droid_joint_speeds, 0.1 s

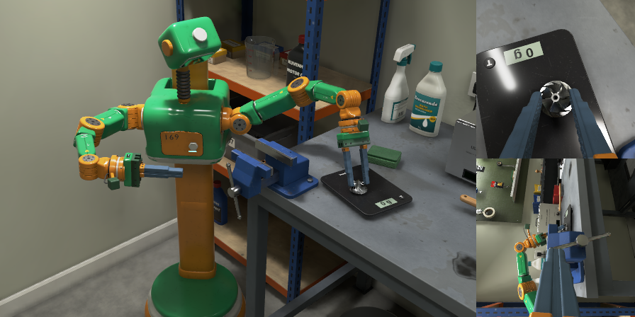R joints 105 21 -113 46 19 72 0, 456 48 1021, -8 99 -7, -1 -7 -100, 0. L joints 7 121 -13 61 -54 72 -11, 344 531 949, 46 17 -87, 35 -94 1, 35. Torso joints 632. Camera 1660 280 1765, -86 -6 -50, -7 100 1

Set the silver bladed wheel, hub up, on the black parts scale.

[0.00, -0.01, 0.00, -0.01, 0.00, 0.00, 0.00, 1.00, 0.11, -0.03, -0.11, 0.12, -0.05, -0.07, 0.04, 0.62, 0.000]
